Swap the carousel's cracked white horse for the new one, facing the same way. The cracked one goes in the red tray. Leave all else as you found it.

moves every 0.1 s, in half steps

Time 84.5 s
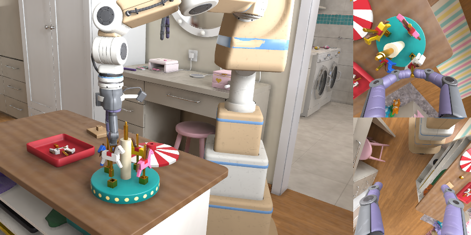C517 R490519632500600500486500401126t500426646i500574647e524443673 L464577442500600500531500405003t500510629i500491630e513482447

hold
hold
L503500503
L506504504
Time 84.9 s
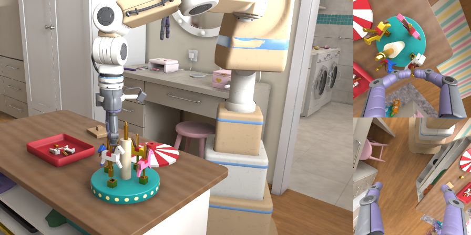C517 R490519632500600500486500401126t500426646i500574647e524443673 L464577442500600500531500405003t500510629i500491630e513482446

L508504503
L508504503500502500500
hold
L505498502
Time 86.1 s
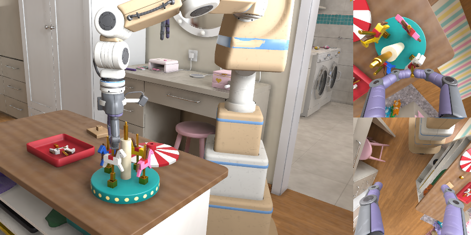C517 R490519632500600500486500401126t500426646i500574647e524443673 L465579442500600500530500405003t500510629i500491630e513483446

L503504501
hold
hold
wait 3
L503504503
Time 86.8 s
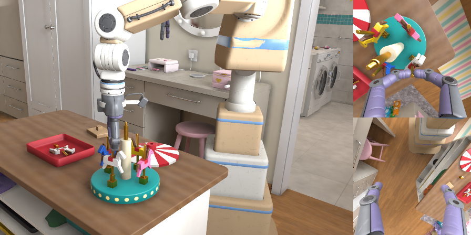C517 R490519632500600500486500401126t500426646i500574647e524443673 L465580442500600500530500405003t500510629i500491630e513484446

L503510503
L503512501
L501510502
L501506502
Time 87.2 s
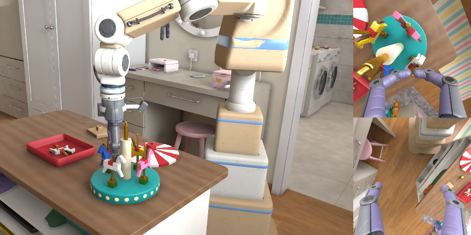C517 R490519632500600500486500401126t500426646i500574647e524443673 L465584442500600500530500405003t500510629i500491630e512485447

hold
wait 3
Lt500498499i500503498
L503494503t500500499i500501500
Lt500502500i500498500
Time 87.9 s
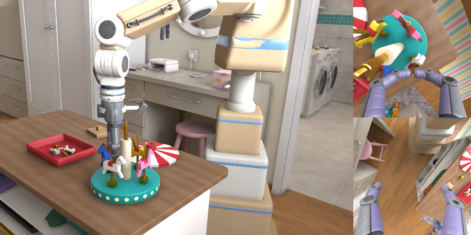C517 R490519632500600500486500401126t500426646i500574647e524443673 L465584442500600500530500405003t500511629i500491630e512486447

L503492501t500504500i500496500
L503478501t500511500i500488500
L502460504t500520500i500479500
L495454513t500516501i500483501
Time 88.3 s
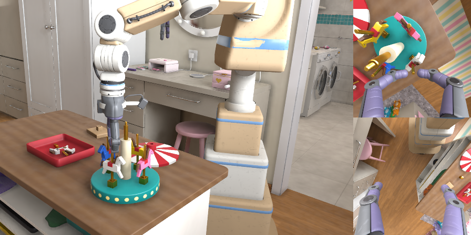C517 R490519632500600500486500401126t500426646i500574647e524443673 L465580442500600500530500405024t500522629i500481630e513484446

L486456528
L473466553
L462478575
L463488592
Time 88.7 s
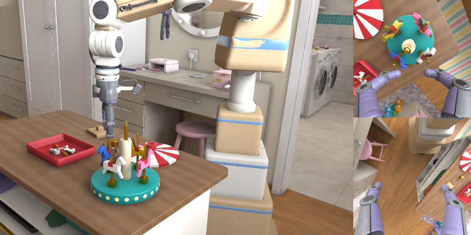C517 R490519632500600500485500401126t500426646i500574647e524443673 L460574450500600500530500405044t500531630i500470631e508481450

L471498600e454498546
L483506603e460502543
L497510604e466508538
L513514601e472512532
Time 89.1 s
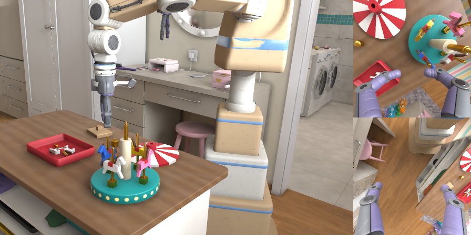C517 R490519632500600500486500401126t500426646i500574647e524443673 L454575474500600499530499405045t500531630i500470631e500481459

L525520598e478514529
L539524592e482518523
L551526589e485518522
L562528578
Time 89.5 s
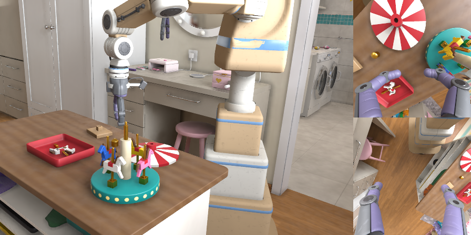C517 R490519632500600500486500401126t500426646i500574647e524443673 L462580494500600499530499405045t500531630i500470631e497485463

L572530571
L578536560
L579538551
L569542538
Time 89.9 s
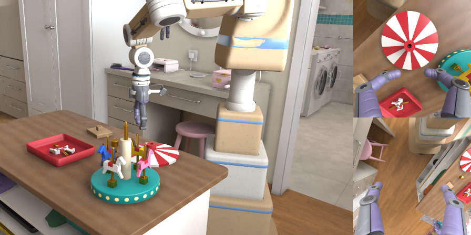C517 R490519632500600500486500401126t500426646i500574647e524443673 L478589508500600499530499405045t500531630i500470631e496491466

L555542526
L536538513
L516530506
L505516502e496506506
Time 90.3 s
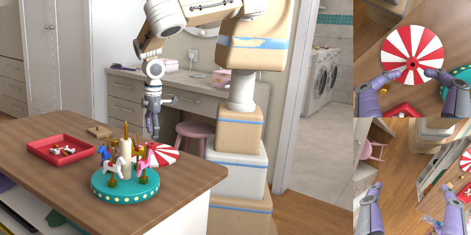C517 R490519632500600500486500401126t500426646i500574647e524443673 L485597511500600500530500405045t500531630i500470631e496497468

L503502501501500502500
hold
hold
hold
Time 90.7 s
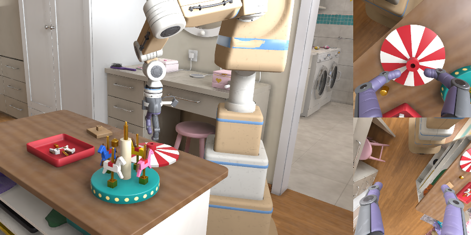C517 R490519632500600500486500401126t500426646i500574647e524443673 L485598511500600500530500405045t500531630i500470631e495497468

hold
hold
L502498499
hold
L502498499
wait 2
L504510500
